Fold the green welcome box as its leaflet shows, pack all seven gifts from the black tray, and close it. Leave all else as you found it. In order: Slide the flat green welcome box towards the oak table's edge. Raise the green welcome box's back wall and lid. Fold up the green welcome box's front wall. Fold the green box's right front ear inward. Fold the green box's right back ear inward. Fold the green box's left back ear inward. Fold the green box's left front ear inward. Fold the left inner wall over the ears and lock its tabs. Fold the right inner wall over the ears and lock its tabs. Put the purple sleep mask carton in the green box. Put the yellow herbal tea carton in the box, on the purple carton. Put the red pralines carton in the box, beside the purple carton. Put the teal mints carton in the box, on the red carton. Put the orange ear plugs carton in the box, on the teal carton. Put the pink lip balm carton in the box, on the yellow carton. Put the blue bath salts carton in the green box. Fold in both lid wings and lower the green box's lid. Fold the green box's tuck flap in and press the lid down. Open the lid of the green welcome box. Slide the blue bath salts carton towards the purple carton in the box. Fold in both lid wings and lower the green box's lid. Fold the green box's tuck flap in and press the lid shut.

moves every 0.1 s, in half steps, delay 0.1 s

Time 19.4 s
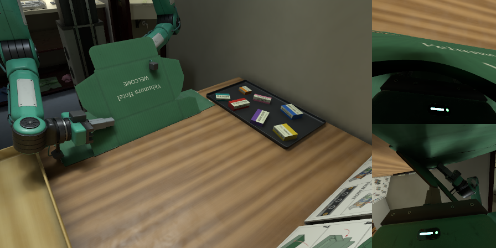C536 R450613395573525564434501575000e366582440 L479630429540575446419500441086e482580548

R524490487500496502500
R544480465500494502500
R555486445499496504500
R553500435497498505500
R541514425495502505500
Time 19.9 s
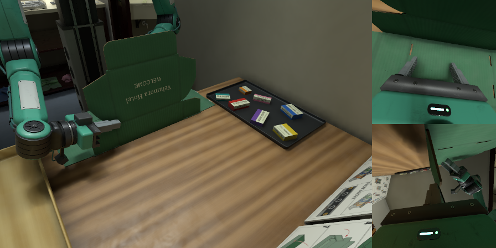C536 R459610385570526567431500572000e374577426 L479630429540574446419500441086e482580547

R519516415495506505500
R477502407
R440484403496504503500 L498510502503500504500
R415470412492502501500 L498512500510500508500
R410466433483498497500 L498512500519500515500
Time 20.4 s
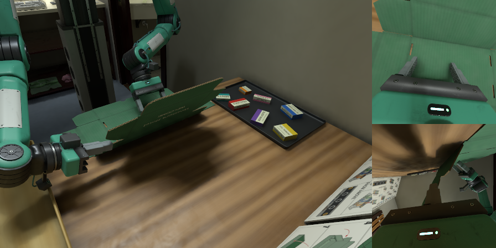C536 R452609362571531563433501574000e374569408 L479630429538577448419500441086e482580547

R421478482456492492500 L498512500524500518500
R432494529428488487500 L500512500524500520500
R439500558416486483500 L500514502522500518500
R440500560413484481500 L500512502522500518500
R439502566414480483500 L498512502522500518500
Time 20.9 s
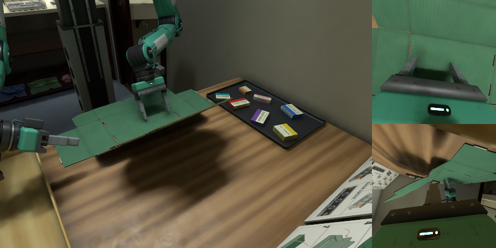C536 R433607366571556543430549552000e351578425 L479631429525590465419500441086e484581538

R437508579416476485500 L498512502522500520500e514498463
R431516598417468489500 L498512502522500520500
R429520611420460494500 L499512504520502519500
R426522619420458498500e384468631 L499512504512502512500
R431524621424460498500e393452638
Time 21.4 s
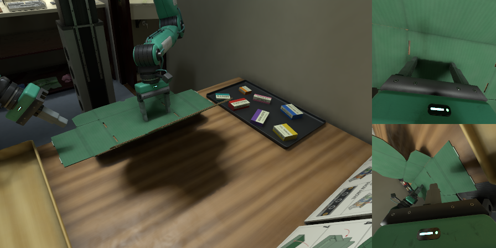C536 R415611391567573514430569482000e321576457 L479631429513598482420500441086e487580530

R447530624433464498500e410444639
R470536623443472500500e437442632
R498544624460484501500e475452629
R519550627472494501500e507460627 L499510504
R530554631478498502500e525460624
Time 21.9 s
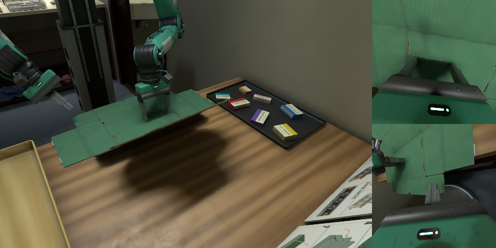C536 R409622424566575492437550440000e308563492 L479631429513598482420500441086e487580529

R537554621482500501500e534464610
R558568595488500500500e558492575
R579576553494500501500e579524532
R580554504e579540498
R563518476e562536484
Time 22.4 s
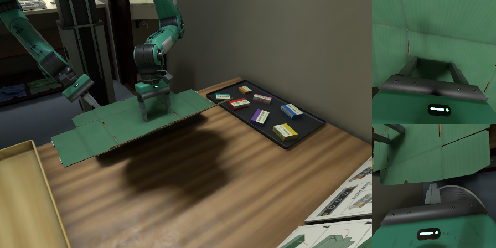C536 R425638442565574485437543436000e324563508 L479631429513598482419500441086e487580529

R531474480e532514498
R508438497e508492519
R506424497e506490523
R512426488e515496514 L495510505501500504500
R520434474500500500500e527508501
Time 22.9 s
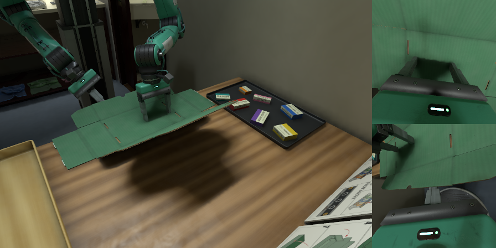C536 R430625439565575485436543436000e329564510 L480631428513598482419500441086e487580529

R526442463501500504500 L495512505
R532456455502500510500
R536468453502500512500
R536482453503500514500
R534494455503500514500e549538444
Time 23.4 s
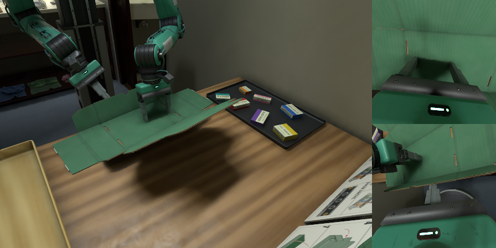C536 R438616428558580487433538436000e343571504 L480631428513598482419500441086e487580529

R532504462502500512500e528536434
R522510467502500510500e520528443
R513508481e517514470
Re508504488
hold
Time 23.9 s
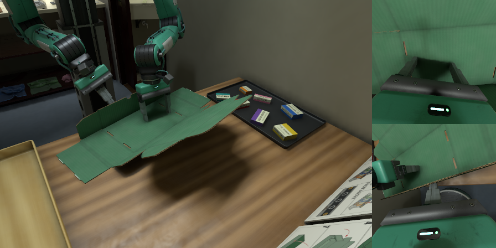C536 R443617422552584488431534437000e349576494 L480631428513598482419500441086e487580529

hold
hold
L495516507502500502500
L495522507504500499500
hold
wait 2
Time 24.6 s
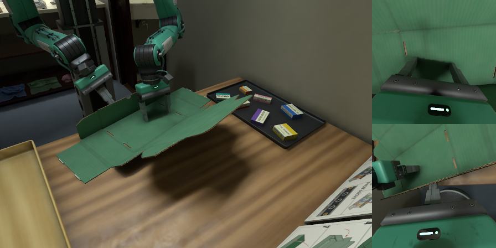C536 R443617422552584488431534437000e349576494 L480631428513598482419500441086e487580529

R515494481501476496500
R526488465501456492500
R527492458499464496500
R521502468500486502500
R516506475499498504500
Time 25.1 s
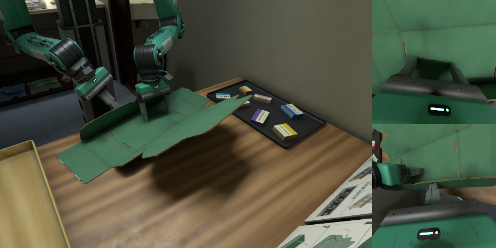C536 R448616415555583500447536423000e349581477 L480631428513598483420500441086e487580529

R511506480499500504500
L496522509504500501500
R500500490
hold
hold
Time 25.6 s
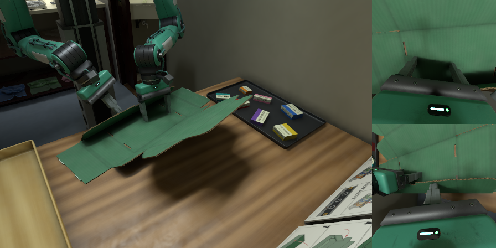C536 R450617413554584500446535423000e351582474 L480631428513598483420500441086e487580528

hold
R473500509499500494500
R445502520499498486500
R428524538500498478500
R424544542502500477500e402466555
R423552500501500492500e428478515
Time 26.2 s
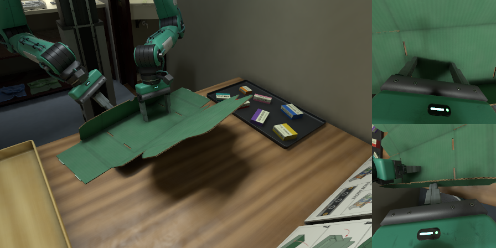C536 R439620418563578501451540422000e334577482 L480631428513598483420500441086e487580529

R418546444499500506500e451494464
R421524405500500512500
R432500397503500514500
R475478417509498515500
R521468449515496517500
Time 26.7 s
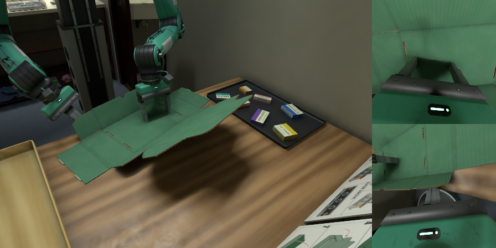C536 R420626401558581502449538423000e326578466 L480631428513598483420500441086e487580529

R550464473518494519500
R557466488516494519500
R557472502514496520500
R555478514512496520500
R556484526511496518500
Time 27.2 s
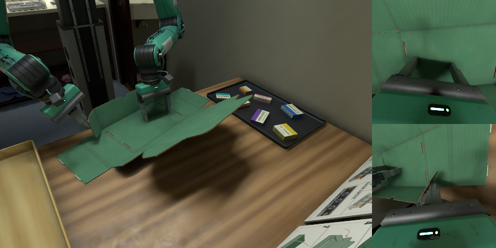C536 R433619396544588516446540426000e343582449 L480631428513598483420500441086e487580529

R553492535508496519500e566506484
R545500545503498518500
R538508550501498516500
R524516555501498514500
R514524556501498514500
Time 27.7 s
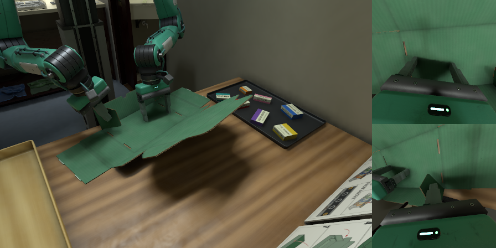C536 R445618406528593522442535426000e355583448 L480631428513598483420500441086e487580529

R498532557498500513500
R489536553498500509500
R490524534
R496508513
R498500502500500500500
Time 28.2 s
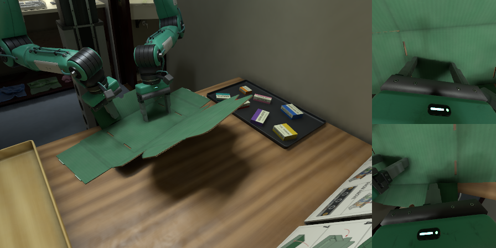C536 R445625418521596521440529426000e354583454 L480631428513598483420500441086e487580529

hold
hold
R537488467
R567478431502500500500
R565476399512500490500
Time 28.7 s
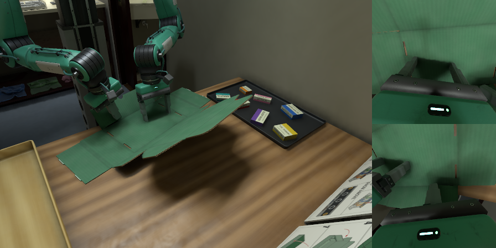C536 R451623411521595521440530426000e361583448 L480631428513598483420500441086e487580529

R535484390523500480500
R503488382528500477500
R482494379529500480500
R469500378526498487500
R472500381524498489500
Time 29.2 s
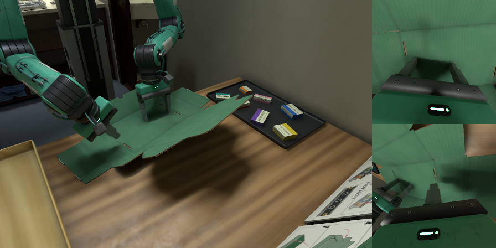C536 R452621381535583543447555435000e370578425 L480631428513598483420500441086e487580529

R501492386523498492500
R534488398520498496500
R548490420514498499500
R543498445510498500500
R537502461508498501500
